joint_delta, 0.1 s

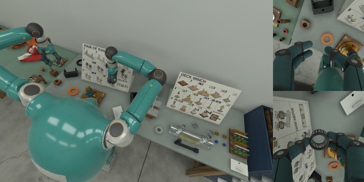R joints 110 41 -75 101 -77 90 79, 411 -8 189, 1 -1 -100, -100 -9 -1, 35, tips 0 -26 145, 12 26 147, -12 27 147. L joints 94 112 -60 125 -63 97 -26, 312 377 263, 1 0 -100, 43 -90 0, 26, tips 0 22 145, 12 -21 147, -12 -21 147. Torso joints 467. Base. Camera -119 -320 954, 54 14 -83, 37 -93 9

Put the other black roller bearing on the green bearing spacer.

R524435517495510504475485t500507498i500494499m500494498 L500500500500500500500499t500500500i500500500m500500500 B500500500
